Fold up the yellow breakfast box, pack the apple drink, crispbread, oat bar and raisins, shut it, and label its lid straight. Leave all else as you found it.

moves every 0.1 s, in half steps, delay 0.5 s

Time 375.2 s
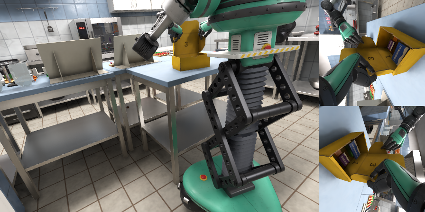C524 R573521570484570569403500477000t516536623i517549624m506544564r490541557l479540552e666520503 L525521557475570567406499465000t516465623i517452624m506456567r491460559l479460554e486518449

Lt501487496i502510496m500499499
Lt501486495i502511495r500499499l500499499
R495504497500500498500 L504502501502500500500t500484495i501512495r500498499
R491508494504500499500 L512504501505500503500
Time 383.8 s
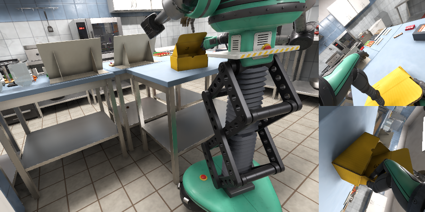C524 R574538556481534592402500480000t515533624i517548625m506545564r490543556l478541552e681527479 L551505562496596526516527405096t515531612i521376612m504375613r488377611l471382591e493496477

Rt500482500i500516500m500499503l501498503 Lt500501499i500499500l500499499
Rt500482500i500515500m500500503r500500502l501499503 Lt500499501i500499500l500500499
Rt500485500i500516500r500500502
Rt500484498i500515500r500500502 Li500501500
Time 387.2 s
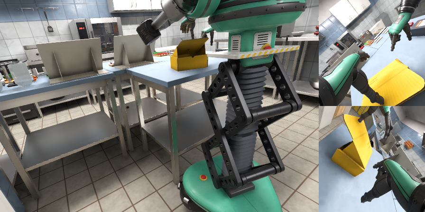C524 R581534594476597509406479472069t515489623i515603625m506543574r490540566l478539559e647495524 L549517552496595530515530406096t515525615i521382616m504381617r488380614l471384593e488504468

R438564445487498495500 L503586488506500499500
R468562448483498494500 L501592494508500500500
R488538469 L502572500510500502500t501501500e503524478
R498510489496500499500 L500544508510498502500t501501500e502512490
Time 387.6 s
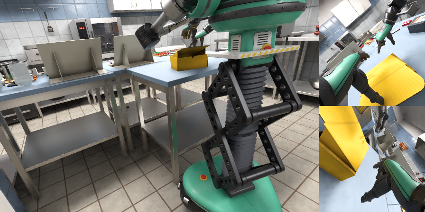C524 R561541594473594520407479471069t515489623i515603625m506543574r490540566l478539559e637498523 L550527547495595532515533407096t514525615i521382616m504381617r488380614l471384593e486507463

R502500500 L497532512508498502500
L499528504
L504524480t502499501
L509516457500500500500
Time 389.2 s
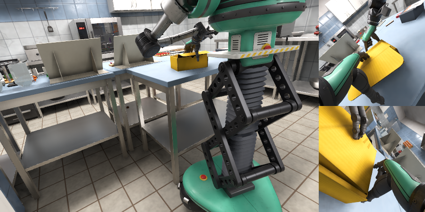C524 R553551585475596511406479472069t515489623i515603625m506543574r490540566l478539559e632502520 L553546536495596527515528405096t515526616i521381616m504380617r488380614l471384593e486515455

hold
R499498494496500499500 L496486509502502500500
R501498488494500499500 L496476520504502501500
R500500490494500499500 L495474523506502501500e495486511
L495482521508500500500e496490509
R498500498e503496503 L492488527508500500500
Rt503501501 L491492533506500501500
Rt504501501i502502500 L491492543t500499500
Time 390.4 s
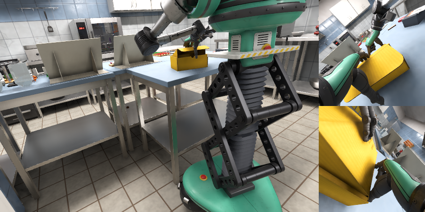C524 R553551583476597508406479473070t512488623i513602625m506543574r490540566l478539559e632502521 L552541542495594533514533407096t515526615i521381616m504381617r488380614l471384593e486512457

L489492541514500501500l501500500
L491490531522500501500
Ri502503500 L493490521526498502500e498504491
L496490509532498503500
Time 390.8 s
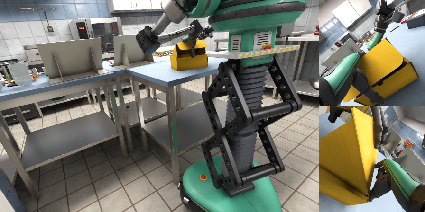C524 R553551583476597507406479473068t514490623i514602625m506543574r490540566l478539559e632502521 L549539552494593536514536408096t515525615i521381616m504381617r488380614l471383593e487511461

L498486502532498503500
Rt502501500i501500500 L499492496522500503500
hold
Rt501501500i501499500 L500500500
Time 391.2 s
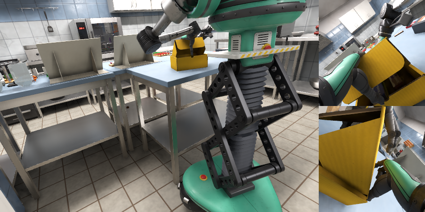C524 R553551583476597507406479473070t516490624i516605624m506543574r490540566l478539559e632502521 L548536558492587548513549414096t515525615i521381616m504381617r488380614l472383592e488512460

Rt500500499
Rt499500499i500499500
Ri500498500
Rt498498500i500497501
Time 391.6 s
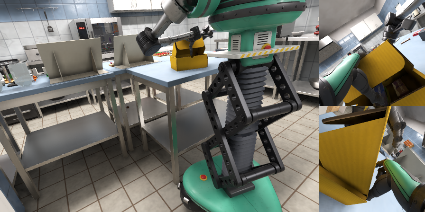C524 R553551583476597507406479473068t518491624i516605624m506543574r490540566l478539559e632502521 L547534559491579561511561422096t515525615i521381616m504381617r488380614l472383593e487514458

Ri500496501
Rt499500501i501495502
Rt499500501i500494502 Lt499500500i501506504m500505505r499505504
Ri501495501 Li501509505m500511504r499514505
Ri501495501 Li501515505m499515503r499515505
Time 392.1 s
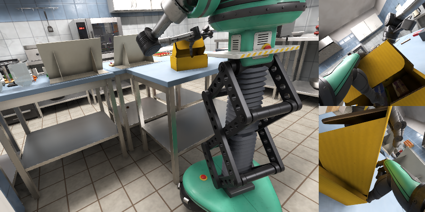C524 R553551583476597508406479473067t516491623i516602624m506543574r490540566l478539559e633502521 L547534559491579561512561422096t515525615i521381616m504381617r488380614l472383593e487514458

Li502515505m499514503r498515504
Li503513503m498509503r495516503
Li502510503m499508503r496516502
Li501511502m499510502r499515501
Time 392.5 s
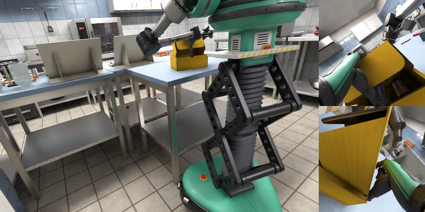C524 R553551583476597508406479473065t515490624i515597626m506543574r490540566l478539559e633502520 L547534559491579560512561422096t515525615i522387619m504386621r487386617l472383593e487514458

Li501509502m500510502r501513501
Li501509502m500510502r501512500l501500500
Lt500498501i500507502m501510501r501512500
Ri501498501 Li499508502m501511501r501512499
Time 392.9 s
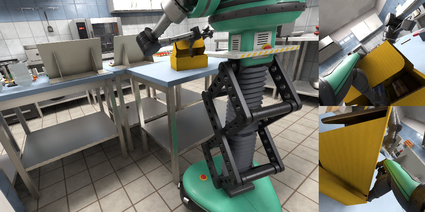C524 R553551583476597508406479473064t515490623i515595626m506543574r490540566l478539559e633502521 L547534559491579560512561422096t515526615i524404624m502401624r483407622l471384593e487514458

Li498509501m501511500r501512499
Lm500511500r501513498
hold
Ri501500500 Li499503500m500512499r502512499
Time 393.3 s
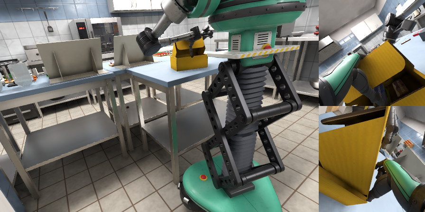C524 R553551583476597508406479473064t515490623i515595626m506543574r490540566l478539559e633502521 L547534559491579561512561422096t515529613i525413627m502414627r485420623l471384593e487514458

Lm501513497r502512498
Ri500502499 Lm501513496r502512498
Lm501514495r502513497
Ri499505499 Lm501514495r502513496
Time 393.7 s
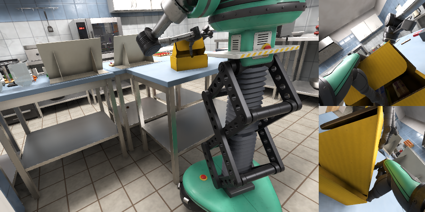C524 R553551583476597508406479473064t515490623i516594627m506543574r490540566l478539559e633502521 L547534559491579561511562422088t516526615i524422628m503424627r485426622l471384593e487514458

Ri499507498 L497504503490502498500r502513496
Ri499507498 L494508509482506496500
L492506508484506497500
Ri500502500
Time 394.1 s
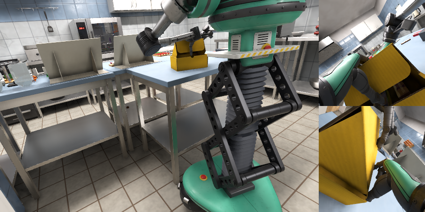C524 R553552583476597508406479473065t515490623i516595626m506543574r490540566l478539559e633502520 L547534559490579561511562422083t516526615i523423628m504432626r486434622l472384593e487514458

L498500502498500500500m500504498r500503499
Lm500506498r500504499
Lt499499501m500507497r501505499
L500502502494500499500m500507497r501505499
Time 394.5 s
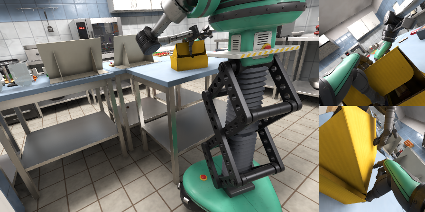C524 R553551583476597508406479473069t515490623i515603624m506543574r490540566l478539559e633502520 L547535560493583555510555417078t516526615i523423628m504443622r488446618l472384593e486512459

L500504502482500498500t499498501m500507497
L500502502480500498500
L500498500496500499500
L498496498510500500500r500504499
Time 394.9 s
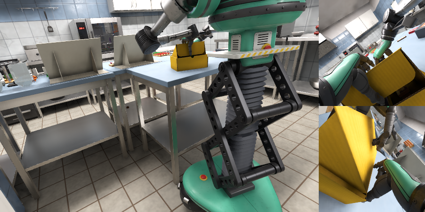C524 R553551583476597508406479473069t515490623i515604624m506543574r490540566l478539559e633502520 L546535560493584554510554417077t516526615i523423628m504445622r488448618l472384593e486512459

L498498498m501507497r501505498
Lm501507496
Lr500502499
Lt498499500m500505497
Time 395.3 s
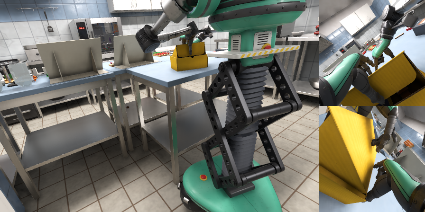C524 R553551583476597508406479473069t515490623i515604624m506543574r490540566l478539559e633502520 L546535560494588547510548413075t516524616i523423628m504446621r489450618l472384593e487510461

Li498498499m500501502r501500500
Li498514498m500503501r501500500
Li500513499m501505501
Li501511499m501505501
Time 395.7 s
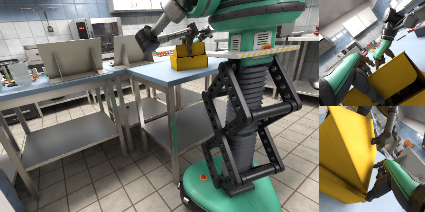C524 R553551583476597508406479473069t515490623i515604624m506543574r490540566l478539559e633502521 L546535560494586551510551415073t516525616i523423628m504449620r489452617l472384593e486511460

Li500511498m501505500
Li499512497m500504498
Li499511497m500503496
Li499507498m499500498
hold
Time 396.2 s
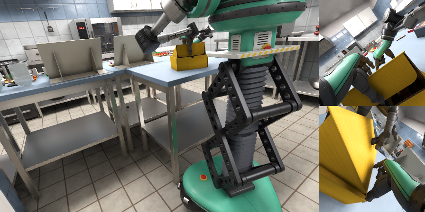C524 R553551583476597508406479473069t515490623i515604624m506543574r490540566l478539559e633502520 L546534560494586551510551415067t516524616i522435627m505450623r490452618l472384593e486511459

Li500503499m499500499
Li500504499
Li500506498m500501498
Li499507498m501501499
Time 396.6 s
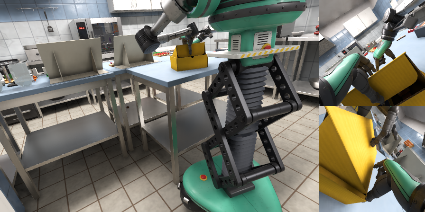C524 R553551583476597508406479473069t515490623i515604624m506543574r490540566l478539559e633502520 L546534560494586551510551415061t516524616i521448623m505450623r490452618l472384593e486511459

Li499508496
L500504502496500499500m500500501
L500512502488500499500
L502518498478500499500e502486519
L503526495466500497500i500501499
L503536488458502495500i500503499m501503500r499501500
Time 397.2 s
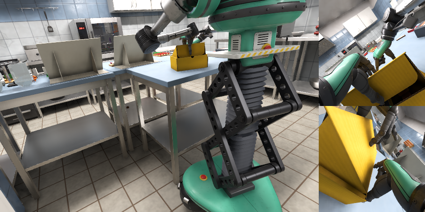C524 R553551583476597508406479473069t515490623i515604624m506543574r490540566l478539559e633502520 L546534560494586551510551415060t515525615i521450623m505450621r490452618l472384593e486511460

L496538483456502494500i500506498m501506499
R506488510 L494540480458502497500i499509496m501510496
R521452525502502500500 L495530485464502496500i499508496m500510494
R536418541504504501500 L500522490474502496500i500504498m500505496r501499500
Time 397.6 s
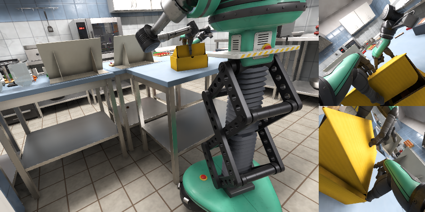C524 R553551582476597508406479473069t515490623i515604624m506543574r490540566l478539559e633502521 L547536559495591540512541409062t516525615i521448624m504447623r490452618l472384593e487509462

R545404549506506501500 L501514496486500499500i500499501m500497501
R538418543 L500496498i501492504m500493503
R523454526502502500500 L500468500i501488505m500494503
L500440500i501488505
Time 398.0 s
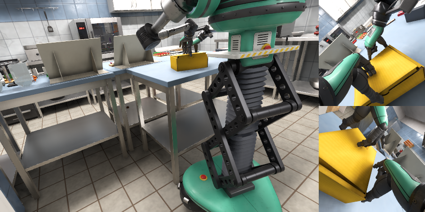C524 R555548585476597508406479473069t515490623i515604624m506543574r490540566l478539559e633501521 L546543555498599515512515402053t515524616i520455620m505456620r489453618l472384593e488507465

R500500500 L500420500i500499500r499499500e494468519
L500426498i500504498
L500454500i499506498r499498501
hold
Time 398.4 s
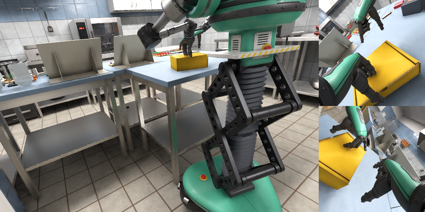C524 R562533593476596511405479475069t515490623i515604624m506543574r490540566l478539559e635493524 L546543554499600508512508401058t515524616i521449623m505451621r490452618l472384593e489507466

hold
hold
hold
Ri502501500m500501508r500500503l500500501
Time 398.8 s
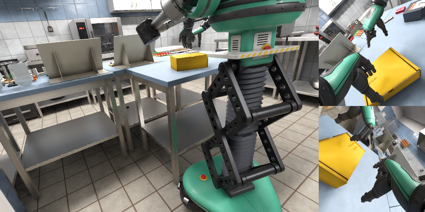C524 R562533593476596511405479476069t515490623i515604624m506543574r490540566l478539559e636493524 L546530554499600509512509401059t514523616i521449623m505451621r489451618l472384593e488501469

Rt500499500i504501500m499506527r499500520l501497511
Rt501498500i505502500m498538546r497521547l500505533
Ri504502500m499560540r497551551l496534546
Rt500499500m500553520r498564531l491563531
Rm499524502r500539509l493554509
Rm499509499r501518498l498531494
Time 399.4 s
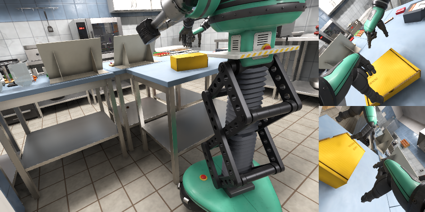C524 R562533593476596511405479476069t515490623i516604624m506543580r490540568l478539560e636493524 L546530554499600509512509401058t514523616i520451623m505451621r488450619l472384593e488501470

Rr500508498l500511495
B501498498
Rl500502499 B507488493
L500500500 B514475485
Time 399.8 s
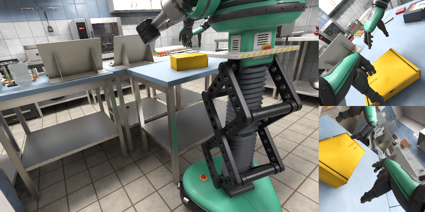C524 R562533593476596511405479476096t515488623i521605625m505601626r487595624l473585609e636493524 L546530554499600509512509401058t514523616i520451623m505451621r488450619l472384593e488501470

B519466479
B518467479
B513478486
hold
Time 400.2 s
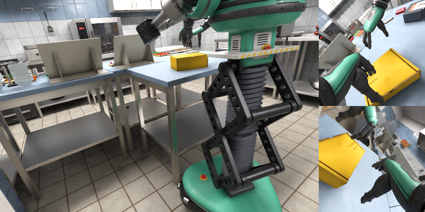C524 R562533593476596512405479476096t515488623i521604625m504606625r487606622l472604603e637493525 L547530554499600509512509401058t514523616i520451623m505451621r488450619l472384593e489501471

hold
hold
hold
hold
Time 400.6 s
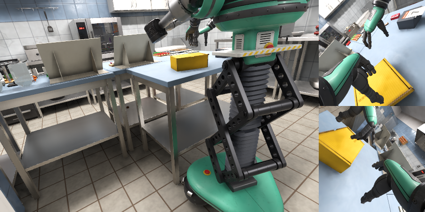C524 R582534606476596512404479481096t515488623i521604625m504606625r487607621l472604602e652493533 L564530568499600508507508401058t514523616i520451623m505451621r488450619l472384593e501502487

hold
hold
hold
hold
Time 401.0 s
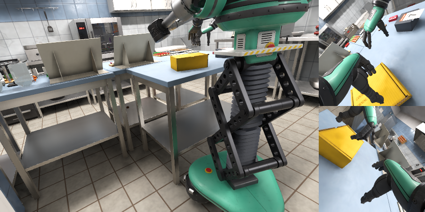C524 R580532604477596513404480481096t515488623i521604625m504606625r487607621l472604602e651493532 L562529566500600509507509401058t514523616i520451623m505451621r488450619l472384593e500501486

hold
R546504504502518511500t500507502i500497501m500497500r500497500l500498501 L478500499498520502500t501500501i501486502m499483504r499484503l500503503
R595506507504534521500t500513502i500492501m500492500r500491500l500494503 L456502496498540502500t501493505i501482502m499482504r499482503l500508507
R630508504504546529500t500515501i500489500m500488500r500488500l500492504 L438502495497552503500t500489506l500511508
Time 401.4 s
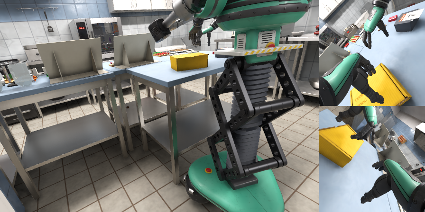C524 R583533606476596513404479481096t515488623i521604625m504606625r487607621l472604602e652493533 L565530568499600508506508401058t514523616i520451623m505451621r488450619l472384593e501501487

R631504502505550532500t500511500m500488500r500488500 L436500492498556502500t500490505l500510507
R633506503507552532500t500508499i500495498m500488500r500488500l501495502 L430500491498558502500t500491503l500509506
R632506504507552532500t500511499i500493499m500488500r500488500l501492503e612536410 L428500492498558502500t500489502l500508504
R632508504505550532500t500513500i500488500m500488500r500488500l501488502 L429500495496558501500l501508504
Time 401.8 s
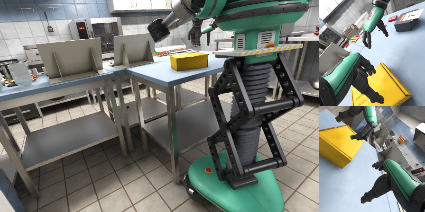C524 R587533606474595515404475488096t515491624i521602625m504604625r487604622l472603603e663500529 L561530567500600508498508400066t515523617i521443624m504441624r488441621l472385595e496500483

R632508504505552532500t500512500i500487500m500488500r500488500l500485501 L431498497496558501500t500492501l501508504
R632510504505552532500t500510500i500488500m500488500r500488500l500488500 L431500495498558502500t500490500l500510502
R630508506505552534500t500504500i500492500m500497500r500496500 L430500493497558503500t500487500l500511502
R630508506505552534500t501508498i500495499m500498499r500496500l500495500 L430500493497560503500t500488500l500511501
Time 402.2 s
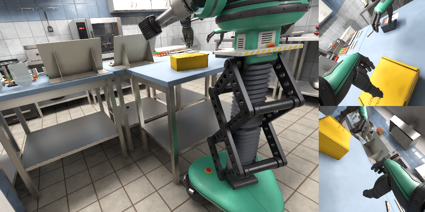C524 R612534607462587531413455518068t515507624i521591625m504589625r487588621l472594607e688511513 L548530566501600506461506408063t515510623i521433625m504433625r487432622l472399604e487496474

R627508508507552532500t500499500i500498500m500497500r500497500 L431500495498560502500t500487500l500512500
R595508505505538522500t500501500m500499500r500497500l500496500e501528451 L431500495498560502500t500486500l500511500
R549506502502518511500t501513497i500492499m500496499e499512477 L431500495498558502500t500487500l500505500
Rt500501500i500498500m500498500e501500496 L449500497498542502500t500495499i500503499m500501499l500504500
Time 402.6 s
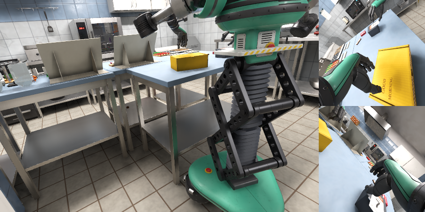C524 R638535609458577548436437544038t515521624i521575625m504573625r487573622l473577609e700516495 L534530565501600503429503430050t515497624i521433625m504433625r487432622l473413609e485494472

R502502502t500505500i500497500m500497500 L476500499500520502500t500499500i499500500m501500500l500500499
Rt499493502i500502501m500501501 Lt500497500i500499500m500499500l500503500
Rt500496501m500500501 Lt501488498i500504499m500503499
Lt499500500i500499500m499500500l500501500
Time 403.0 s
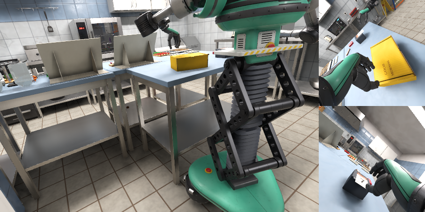C524 R660536610461567563464426556033t515524624i521572625m504572625r487570622l473573609e701521485 L520530563501600501407501463033t515481624i521433625m504433625r487432622l472427609e488492477

R497510503503500503500m500499500 Lt500498500i500501500m500501500
R492546517512500509500 Lt499503501i500497501m500498501
R485576531520500513500
R474574541520500513500
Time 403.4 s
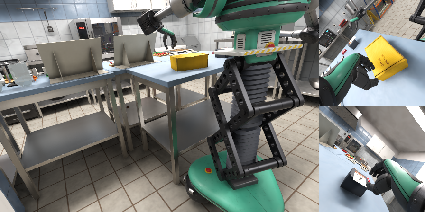C524 R660537611461567563464426557027t515527624i521569625m504570625r487570622l473572609e701521485 L515530563501600500403501477028t515476624i521433625m504433625r487432622l472429609e489491479

R469548546516500510500
R470524545
R475510538504502501500
R487500522
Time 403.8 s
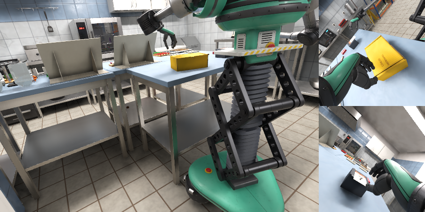C524 R659542612458562566467422553030t515525624i521569625m504569626r487570622l473572609e688530488 L515530563500600500403500476025t515473624i521433625m504433625r487432622l472430609e489491479

R496500507
R502498500500500500500
hold
hold
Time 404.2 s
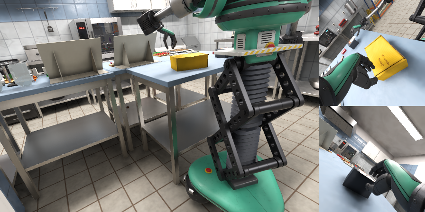C524 R653550622454553571472415545030t515525624i521569625m504569625r487570622l473572609e674531498 L515530563500600500403500476026t515473624i521433625m504433625r487432622l472430609e489491479

hold
hold
hold
R502500500
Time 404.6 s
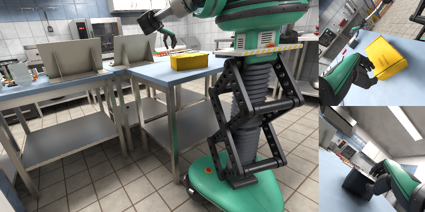C524 R652550624455553572472415545030t515525624i521569625m504569625r487570622l473572609e674531499 L515530563500600500403500476026t515473624i521433625m504433625r487432622l472430609e489491479

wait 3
Rt500504500i500496500m500496500r500496500l500496500
Rt500505500i500495500m500495500r500495500l500495500
Ri500494500m500495500r500495500l500495500
Rt500504500i500494500m500494500r500495500l500495500
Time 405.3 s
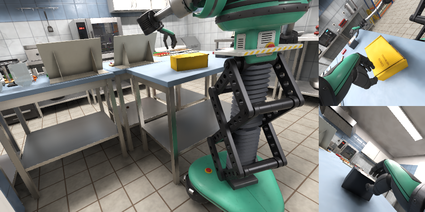C524 R652550624455553572472415545030t515525624i521569625m504569625r487570622l473572609e674531499 L515530563500600500403500476026t515473624i521433625m504433625r487432622l472430609e489491479

Rt500504500i500494500m500494500r500495500l500495500
Ri500494500m500494500r500495500l500495500
Rt500504500i500494500m500494500r500495500l500495500
Rt499504500i500494500m500494500r500495500l500495500
Rt499504500i500499499m500499499r500495500l500495500
